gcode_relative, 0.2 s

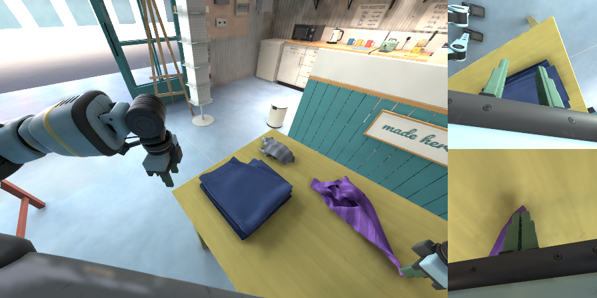R 316 -480 844, 0 1 -100, -52 85 1, 2. L 419 208 1001, 0 0 -100, 99 10 0, 40. Base. Head 9 43. Camera 170 12 1369, 72 11 -68, 15 -99 0

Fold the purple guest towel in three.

T1 G91 G1 X10.5 Y9.3 Z-0.4 A0.0 B0.0 C1.2 S0.0
M100 (base) 0.6 -1.6 -1.2
